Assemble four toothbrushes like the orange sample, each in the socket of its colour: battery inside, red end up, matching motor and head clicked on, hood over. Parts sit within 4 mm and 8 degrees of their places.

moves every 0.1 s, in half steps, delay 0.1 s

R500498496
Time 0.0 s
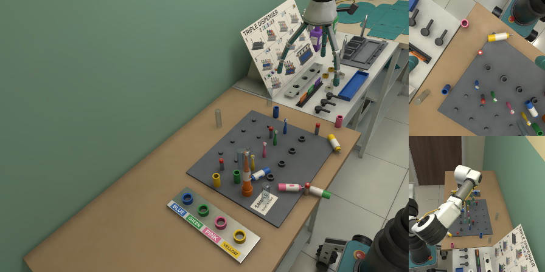C542 R568619452500600500444500417175t500404700i583548700m417548700e647554492

hold
R500500496e504500504
Re504496504
Re506488505
R500500498e506484505
Re506478505
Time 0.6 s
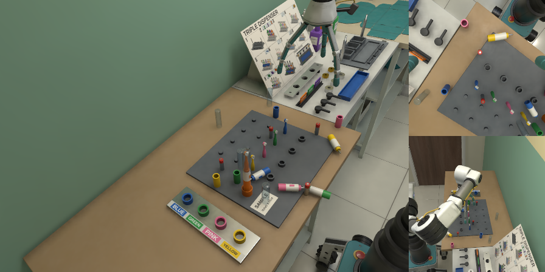C542 R568619452500600500444500417175t500404700i583548700m417548700e647553492

Re504472504
Re504468504
Re504466504
R500500496e504464504
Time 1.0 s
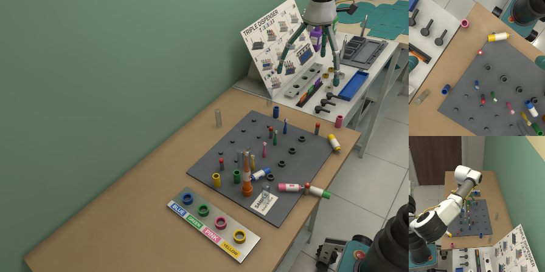C542 R568619452500600500444500417175t500404700i583548700m417548700e647548492

Re504464504
Re502464504
R500498496e501466506
Re499466506
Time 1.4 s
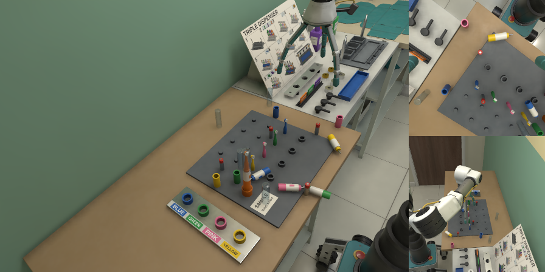C542 R568619452500600500444500417175t500404700i583548700m417548700e647541492

R500496496e499468506
Re499472506
Re501476506
Re501482506
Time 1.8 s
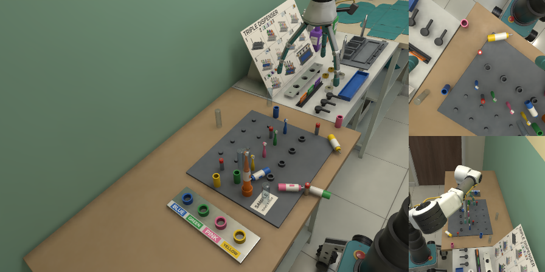C542 R568619452500600500444500417175t500404700i583548700m417548700e646535493

R500496498
Re504494504
hold
hold
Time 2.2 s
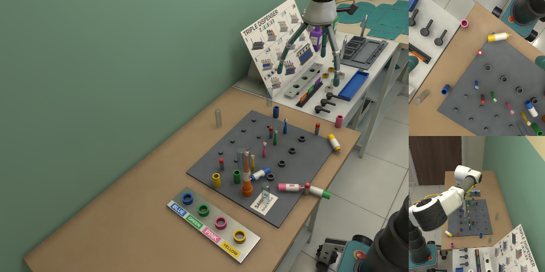C542 R568619452500600500444500417175t500404700i583548700m417548700e645532493

hold
hold
B499502501
B497508506
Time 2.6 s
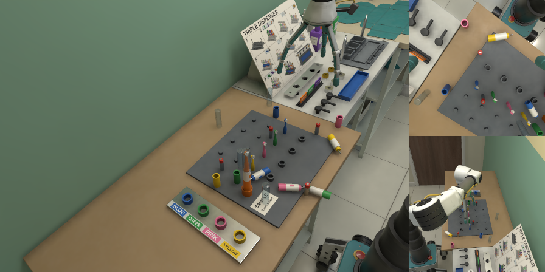C542 R568619452500600500444500417175t500404700i583548700m417548700e645532493

B493519513
R497496490 B489531522
B484542529
B481550535
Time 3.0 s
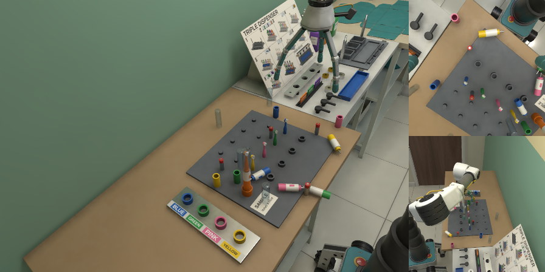C542 R563619441500600499448499415175t500404700i583548700m417548700e638531486

B478556540
B476560544
B474562545
B474562545
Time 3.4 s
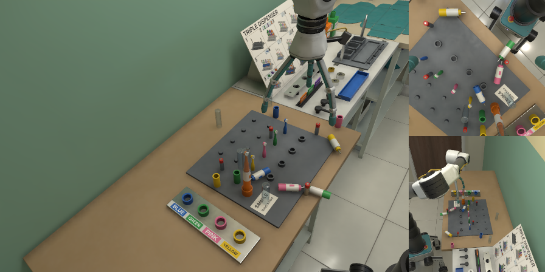C542 R548619405500600500458500409175t500404700i583548700m417548700e618531461

B475560544
B477556542
B480551537
B484543531
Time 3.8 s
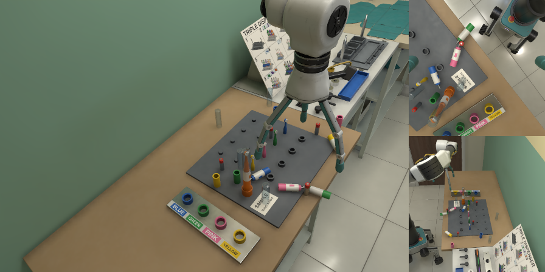C542 R539619368500600500470500405175t500404700i583548700m417548700e603532433

B487534524
B491523517
B496511508
hold
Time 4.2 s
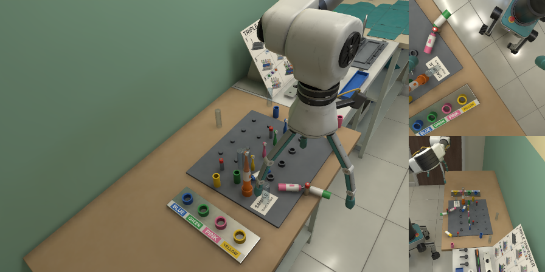C542 R536619348500600500476500403175t500404700i583548700m417548700e596532416

hold
hold
hold
hold
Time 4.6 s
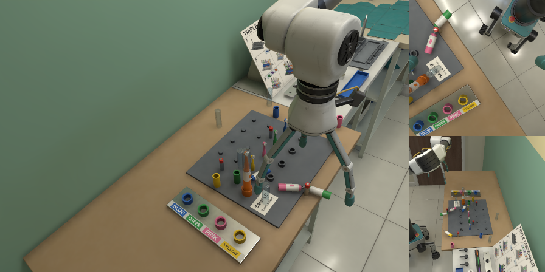C542 R536619350500600499476499403175t500404700i583548700m417548700e595532415

hold
hold
hold
hold
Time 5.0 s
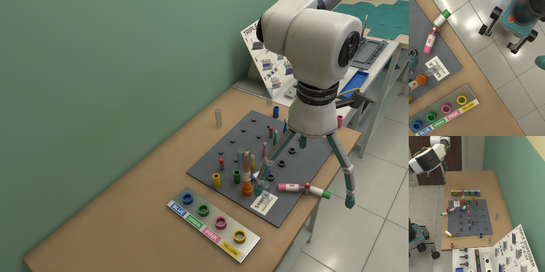C542 R536619349500600500476500403175t500404700i583548700m417548700e594532414

hold
hold
R500498500
R497496506500500502500
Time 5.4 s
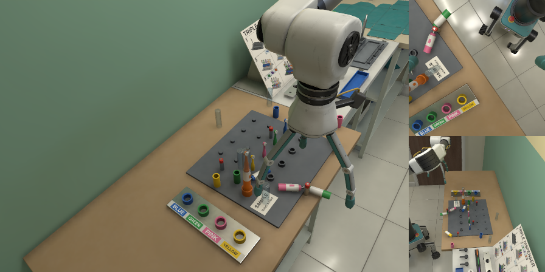C542 R536619349500600500476500403175t500404700i583548700m417548700e595532414

R492494515498498504500e519504512
R487490525497498506500e529502515
R484488537495496508500e538502518
R479486546495496510500e546504523
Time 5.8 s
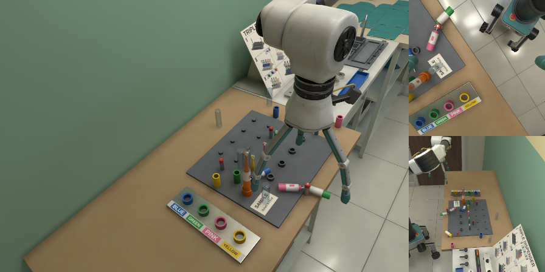C542 R534618352498600498477498403175t500404700i583548700m417548700e597532415

R476486558495494512500e556506526
R473484570494492516500e563510529
R472482582492490517500e573514532
R475478592494490519500e579518532
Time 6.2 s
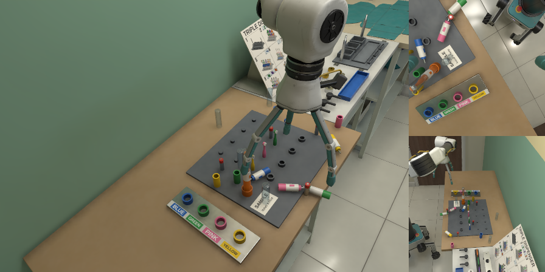C542 R529616362491599494481493402175t500404700i583548700m417548700e604532419

R482476601496492520500e583522533
R493474606500492518500e585524531
R507472609502492516500e588528529
R521472613505492513500e588532527
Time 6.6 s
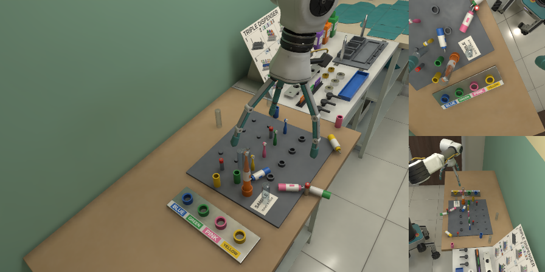C542 R526612379481598491487488402175t500404700i583548700m417548700e617535424

R529474613505492511500e588540525
R535480612505490511500e584550525
R537488608503488510500e582558524
R540496601501484510500e578568524
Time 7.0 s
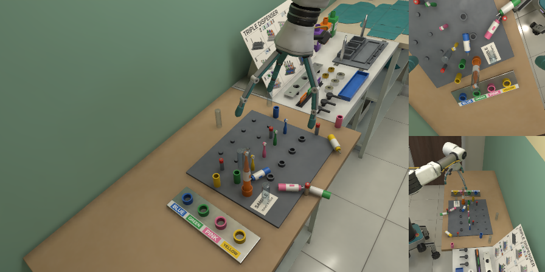C542 R530609398475596491493489401175t500404700i583548700m417548700e632541428

R541506593501482510500e570576523
R540516584499478510500e558586522
R535524574499474510500e548594521
R528534559497470510500e540596518
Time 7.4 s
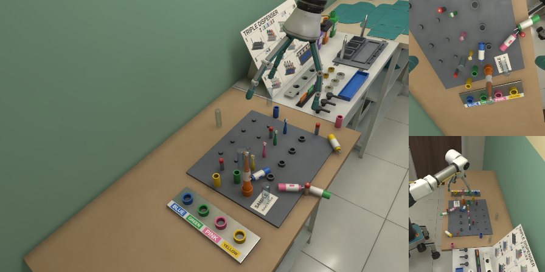C542 R536610414470594487505488401175t500404700i583548700m417548700e644552432

R522542544497466510500e528602517
R511548529495462512500e513604515
R500552516495458512500e496610516
R488554501497452514500e477606512
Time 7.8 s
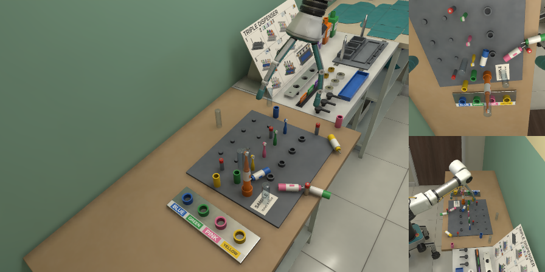C542 R539617422467592478525486404175t500404700i583548700m417548700e649568435

R475554485497448514500e465604511
R465552470499444514500e449594507
R454546457500442516500e437584504
R447540446502438516500e428572501
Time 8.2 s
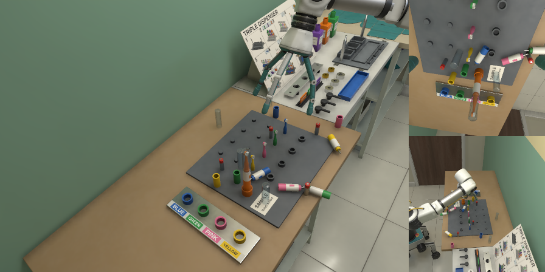C542 R535626419468589466553487416175t500404700i583548700m417548700e645586437

R440532436504436517500e416562498
R435524429506434517500e406548495
R432514421508432519500e400536492
R432508419510432519500e399526488
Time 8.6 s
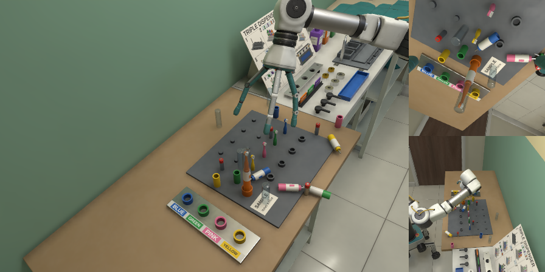C542 R525632408474587457581495441175t500404700i583548700m417548700e631597436

R436502419514432518500e399512486
R443496430518434516500e399498484
R449494443525436513500e409482485
R456492453527438511500e415472483
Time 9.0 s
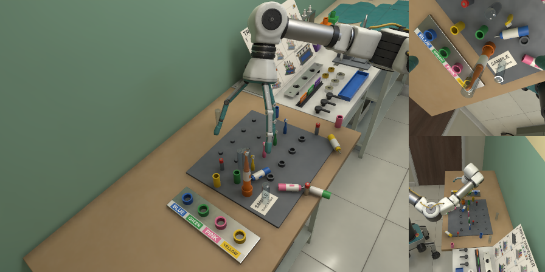C542 R515633396483588456597507477175t500404700i583548700m417548700e613600434

R460488462529440511500e419466482
R463484468529442509500e429458483
R466480474529446507500e434456481
R470476479528450505500e436452479
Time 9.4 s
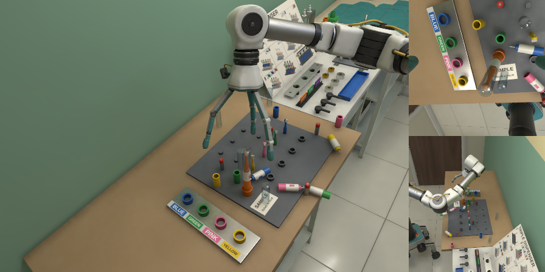C542 R509632391491594466598514513175t500404700i583548700m417548700e599595431

R472472483528454505500e446452480
R475470487528458503500e448452479
R479470490526460503500e454454479
R481470492524464500500e460454480
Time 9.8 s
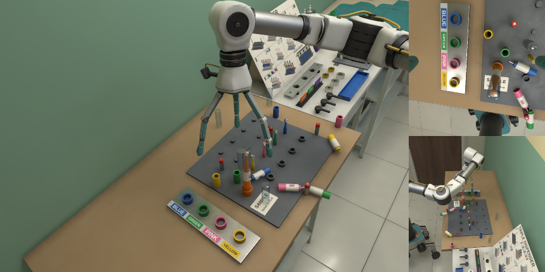C542 R504628389497598480591511540175t500404700i583548700m417548700e589587427

R484470494522468500500e468452483
R486470499520474500500e475458485
R490472499518478500500e477464486
R492476499516480500500e483470488
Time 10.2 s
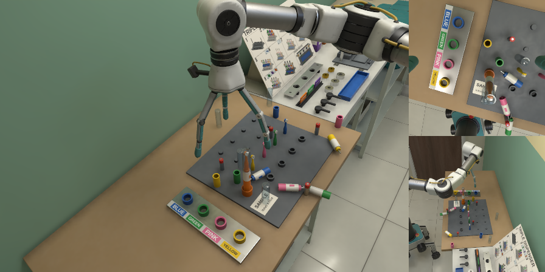C542 R501624390499600492582505557175t500404700i583548700m417548700e583579424

R494478499514484499500
R496484500510488499500
R496488500
R498492498504496500500
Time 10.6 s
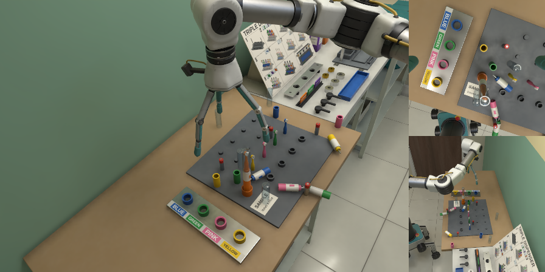C542 R500621390500600499576501565175t500404700i583548700m417548700e580574422

hold
hold
hold
hold
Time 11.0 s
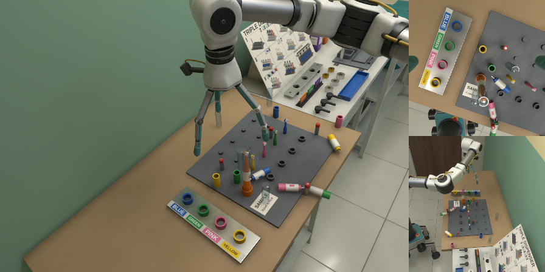C542 R500621391500600500576500565175t500404700i583548700m417548700e579574421

hold
hold
R505496494
hold
R503494494
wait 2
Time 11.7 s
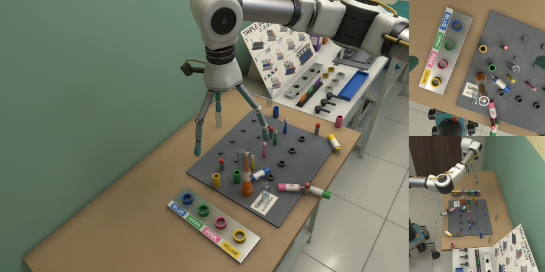C542 R500620390500600500576500565175t500404700i583548700m417548700e579574422

R502498496
hold
R502504498500502500500t500504500i497498500m503498500
R498518502500510500500t500509500i492495500m508495500
R493536505500518500500t500512500i490494500m510494500
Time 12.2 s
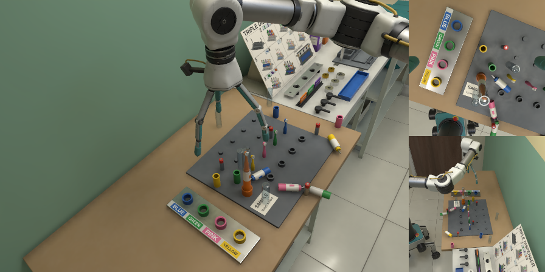C542 R500621390500600500576500565174t500407700i581547700m419547700e579574421

R489548507500524500500t500511500i490495500m510495500
R487554509500526500500t500511500i490495500m510495500
R487556509500528500500t500511500i490495500m510495500
R487556509500528500500t500511500i491494500m509494500
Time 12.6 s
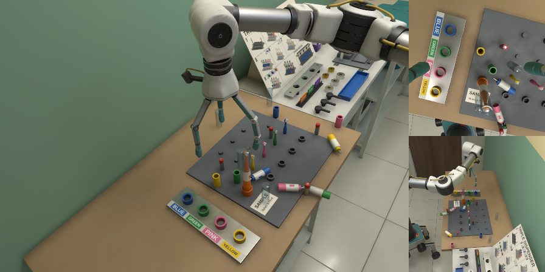C542 R498629392500600500584500554143t500422700i567539700m433539700e579577422

R489556507500528500500t500511500i491494500m509494500
R489556507500528502500t500511500i491494500m509494500
R489556507500528502500t500511500i490495500m510495500
R487556509502528502500t500511500i490495500m510495500
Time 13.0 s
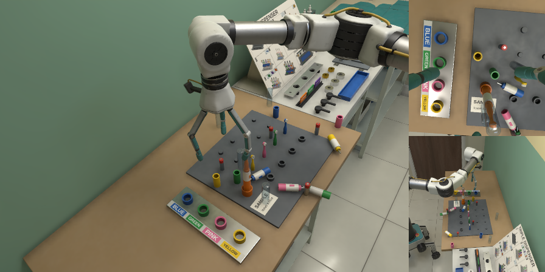C542 R496639393500600500592500540114t500437700i555532700m445532700e579581422

R487556509502528500500t500511500i490494500m510495500
R487556509500528500500t500512500i490494500m510494500
R489556509500528500500t500512500i490494500m510494500
R489556509500528500500t500512500i490494500m510494500
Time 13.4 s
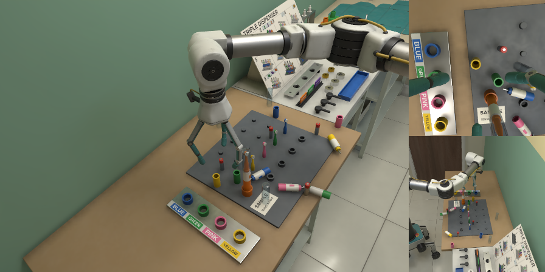C542 R493648395500600500597500525085t500452700i543525700m457525700e578585421

R489556509500526500500t500512500i490494500m510494500
R487554509500526502500t500512500i489494500m510494500
R487556507500528502500t500513500i489494500m511494500
R487554509500528502500t500506500i489494500m511494500
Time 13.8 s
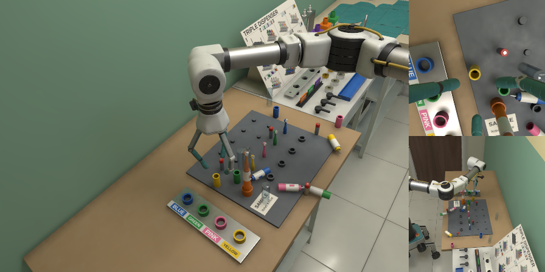C542 R491658397500600500600500510054t500468700i530517700m470517700e577589421

R489552507500526500500t500506500i495497500m505497500
R491544507502522500500t500502499
R496528504t500511498i490494497m510494497
Rt500501500i498499500m501499500
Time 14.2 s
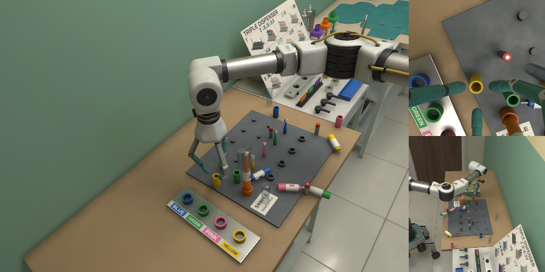C542 R489667399500600500600500495038t500476699i522513700m477513700e576593419

Rm500499500
Rm497502501
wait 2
R500508498500502500500
R500522498e496506496
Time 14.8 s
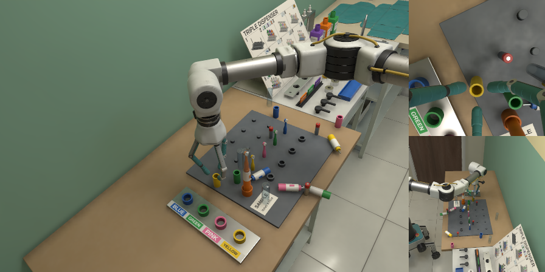C542 R489668399500600500600500494034t500477700i520512700m480512699e576593419

R500532498
R500532498
R502524496
R502514498
